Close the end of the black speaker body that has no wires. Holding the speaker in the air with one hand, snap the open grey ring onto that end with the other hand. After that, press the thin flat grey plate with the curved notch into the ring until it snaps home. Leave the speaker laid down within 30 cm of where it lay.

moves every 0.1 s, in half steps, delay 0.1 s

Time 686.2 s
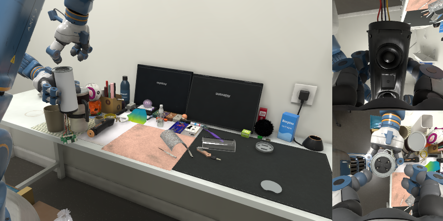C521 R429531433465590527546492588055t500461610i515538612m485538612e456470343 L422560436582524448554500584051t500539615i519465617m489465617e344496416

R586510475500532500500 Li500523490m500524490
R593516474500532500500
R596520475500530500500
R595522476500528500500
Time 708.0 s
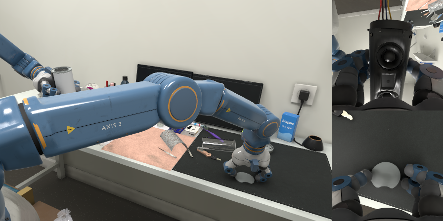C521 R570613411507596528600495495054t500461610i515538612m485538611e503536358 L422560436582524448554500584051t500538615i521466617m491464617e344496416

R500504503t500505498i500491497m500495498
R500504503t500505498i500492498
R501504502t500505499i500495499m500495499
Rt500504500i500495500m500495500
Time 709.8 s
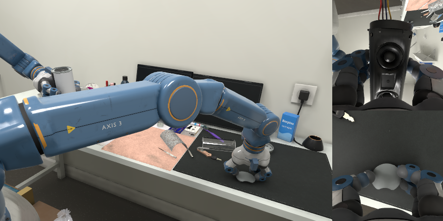C521 R570611411507596528600494495041t500467608i515525608m484535610e503536358 L422560436582524448554500584051t500538615i521466617m491464617e344496416

R490436500500492500500
R480428500500486500500
R467424500500480500500
R454424502500474500500
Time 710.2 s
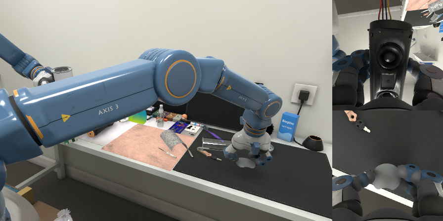C521 R566597412505595529600494503041t500467608i515525608m484535610e501525357 L422560436582524448554500584051t500538615i521466617m491464617e344496416

R442428504500472500500
R430432503498474501500
R422434504498476501500
R419438506500476500500
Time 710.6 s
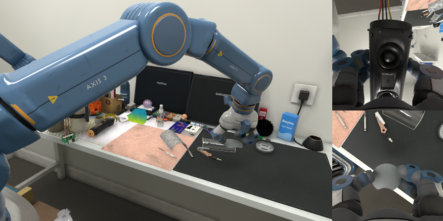C521 R553581412499596529597494523040t500467608i515525608m484535610e495506354 L422560436582524448554500584051t500538615i521466617m491464617e344496416

R418442507500478500500
R415446507498480501500
R412446507498482501500
R412448507501482502500
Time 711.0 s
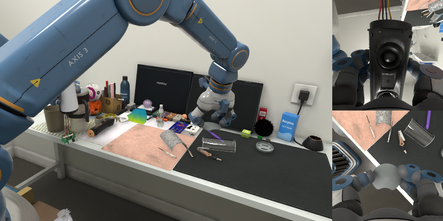C521 R534569414494596529592494539040t500467608i515525608m484535610e485491350 L422560436582524448554500584051t500538615i521466617m491464617e344496416

R410450508501480502500
R410452508498482501500
R409452509498482501500
R406454509500482500500
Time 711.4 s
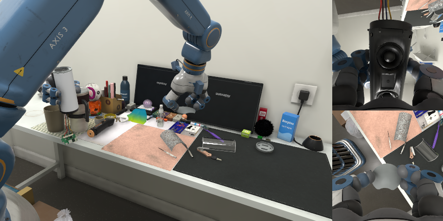C521 R514558416490596528586494551040t500467608i515525608m484535610e476480344 L422560436582524448554500584051t500538615i521466617m491464617e344496416

R406456509500482500500
R407456510500482500500 Li499522491m500525490
R406458511498482501500
R404460510498482501500m502490496
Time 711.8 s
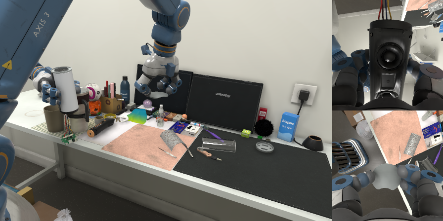C521 R493548418487596526578494563040t500467608i515525608m484535610e468473338 L422560436582524448554500584051t500538615i522466617m491464617e344496416

R404460510500482500500
R404462513500482500500
R404464513501480502500
R402468514500480503500
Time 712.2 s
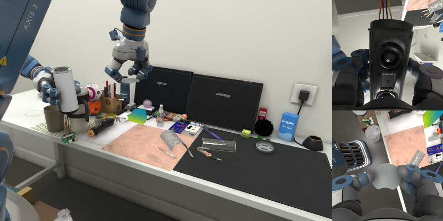C521 R474540420484596524569494572041t500467608i515525608m485535610e463470335 L422560436582524448554500584051t500538615i522466616m492464617e344496416

R404468515498480501500
R405472517500478500500
R406476519500476500500
R409482519500476500500
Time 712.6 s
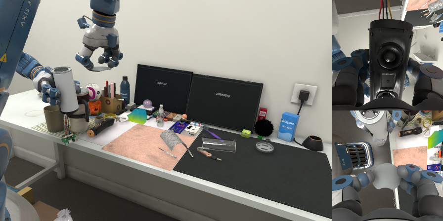C521 R450533424479596520555494583041t500467608i515525608m485535610e458468336 L422560436582524448554500584051t500538615i522466616m492464617e344496416

R416486521501474502500
R429492519501476502500
R443496518500480500500
R461498512500484500500
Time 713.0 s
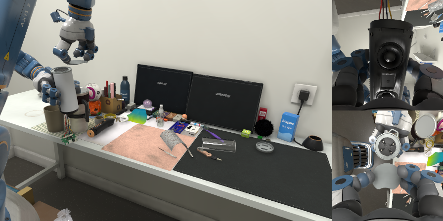C521 R433531429476596516539494592041t500467608i515525608m485535610e453469342 L422560436582524448554500584051t500538615i522466616m492464617e344496416

R478500507500490500500
R490500503
hold
hold
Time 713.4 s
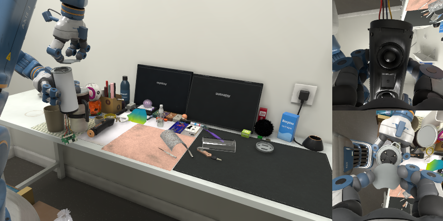C521 R428531430475596515533494594041t500467608i515525608m485535610e451470346 L422560436582524448554500584051t500538615i522466616m492464617e344496416

hold
R497500500503500500500
R491500502t500506498m500490496
R484502505505500496500
R476506508506500495500
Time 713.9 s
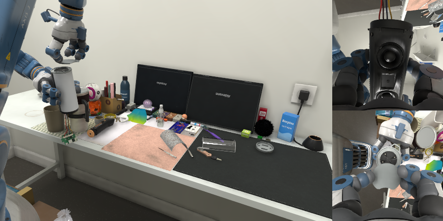C521 R427531430475595516533493594041t500467608i515525608m485535610e451470346 L422560436582524448554500584051t500538615i522466616m492464617e344496416

R470508510508500494500
R471508512508500494500 Lm498525490
R476510508508500497500
R485514507506500498500
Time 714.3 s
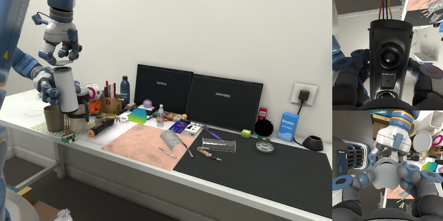C521 R421533433479595522532486594041t500467608i515525608m485535610e448470346 L422560436582524448554500584051t500538615i522466616m492464617e344496416

R492514503503500498500
R497514502
R498510501
R502508499
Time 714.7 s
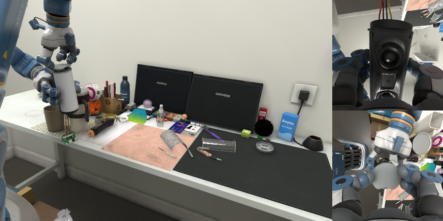C521 R419536434480595523532484593041t500467608i515525608m485535610e446470347 L422560436582524448554500584051t500538615i522466616m492464617e344496416

R502506499
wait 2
Rt500505498m500493497
Rt500502499m500497499
Rt500499500i500501500m500501500
Rt500498500i500502500m500502501
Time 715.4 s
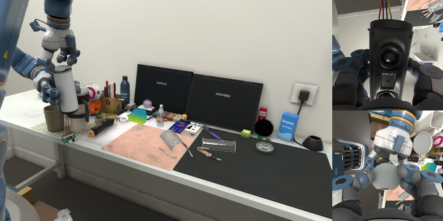C521 R419537434480595524532484593041t500467608i515525608m485535610e447470347 L422560436582524448554500584051t500538615i522466616m492464617e344496416

Rt500497500i500503500m500503502
Rt500496501i500503500m500503503
Rt500494503i500507501m500505504
Rt500494503i500510504
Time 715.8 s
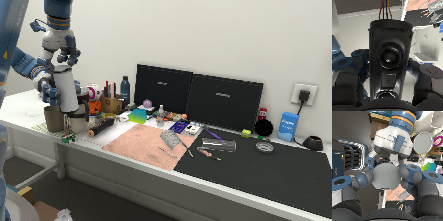C521 R419537434480595523532484593045t500464608i515527608m485537612e447470347 L422560436582524448554500584051t500538615i522466616m492464617e344496416

Rt500497502m500502501
Ri500507503m500499498
Rm500498497
hold
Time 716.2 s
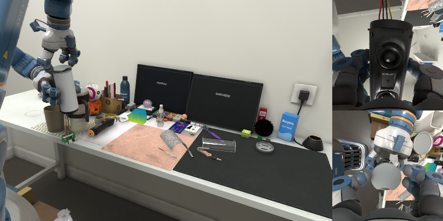C521 R419537434480595523532484593055t500460611i515536611m485539613e447470347 L422560436582524448554500584051t500538615i522466616m492464617e344496416

R499496498
R499492498i500501500
R500486500
R502482503
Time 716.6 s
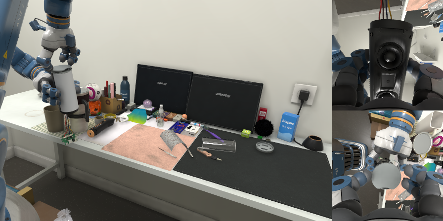C521 R419536434480595523532484593055t500460611i515537612m485538611e447470347 L422560436582524448554500584051t500538615i522466616m492464617e344496416

R506482511
R511486522
R515490529
R515496529
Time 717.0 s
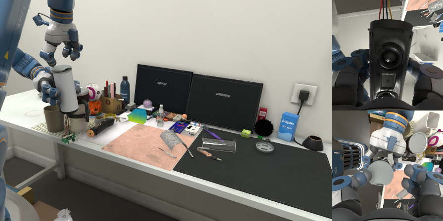C521 R421533437480595523532484593055t500460611i515538612m485538611e446471349 L422560436582524448554500584051t500538615i522466616m492464617e344496416

R513504523
R509510516
R504516509 Li497522492m497525490
R502520506
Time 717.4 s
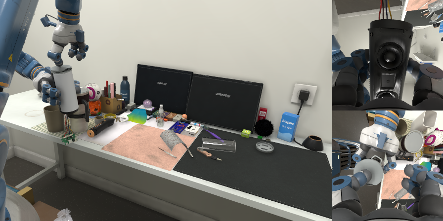C521 R423534442480595523532484593055t500460611i515538612m485538611e446473354 L422560436582524448554500584051t500538615i522466616m492464617e344496416

R502524503
R504530502t500501500
R504536502 Li493522491m493524491
R504540502
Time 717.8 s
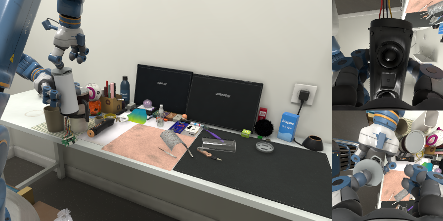C521 R423537443479595523532485593055t500461609i515538612m485538611e447474355 L422562436582525448553501585051t500539615i523466617m492464617e344497417

R507542502
R508540504
Rt500498503
R505526504t500497504
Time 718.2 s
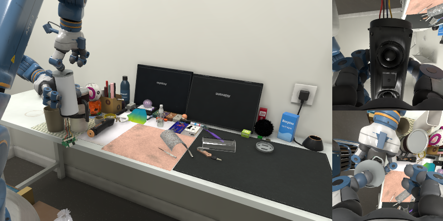C521 R423539443479595521532486594052t500463607i515538612m485538611e447475356 L421563436582526448553502585051t500539615i522467617m491465617e344498417

R504516502t500496505
R503502500
R503488498t500496505
R500480497t500496504
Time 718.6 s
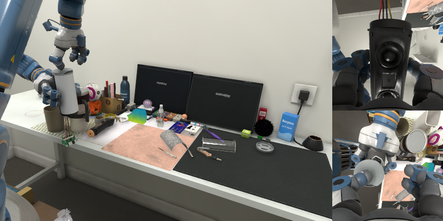C521 R424537443479595521532486594053t500462609i515538612m485538611e447475356 L422562436582525448554502584051t500539615i521466617m491465617e344497417

R498476497t500496503
R498478497
R498482497t500499500
Rt500501498 Li499523491m499523491
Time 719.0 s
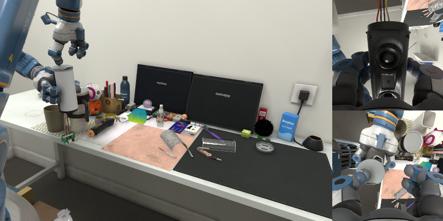C521 R424532443480595523532484593057t500459613i515538612m485538611e446474354 L422560436582524448554500584051t500539615i518465617m487465617e344496416

R499496498t500502497
hold
hold
R502494499t500497501i500503502m500503502
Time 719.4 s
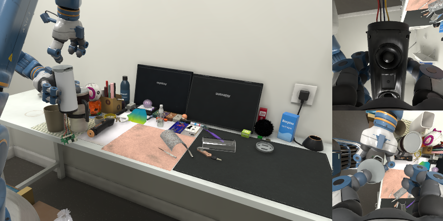C521 R423531443480595523532484593055t500460611i515538612m485538611e446473354 L422560436582524448554500584051t500539615i518465617m487465617e344496416

R504490499t500493505i500508505m500507505
R517484499500502500500
R534478499500506500500
R558474496500508500500 L503498500503502500500i500524491m500523491
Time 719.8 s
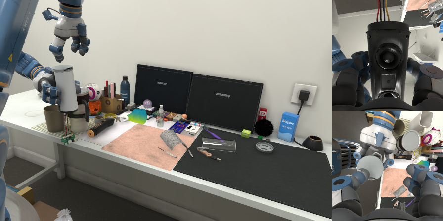C521 R425529443481595523533484593066t500455614i515543615m485543615e447473353 L422560436582524448554500584051t500539615i518465617m487465617e344496416

R575474493500510500500 L510498503507504502500
R586474490500514500500 L519498505511506504500
R589476485500514500500 L529500508516510505500
R590482479500514500500 L538500511523516507500
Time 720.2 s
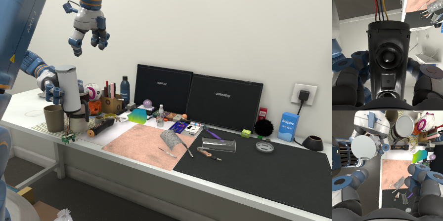C521 R443523441483595525541484590070t500453615i515546616m485545616e452473350 L425560437579530446557496582051t500539615i519465617m489465617e346496416

R589484472500516500500 L545500513527518509500
R588488463500516500500 L547500515529518508500
R583490454500516500500 L545500513529518508500
R578494448499516498500 L545500513530516510500
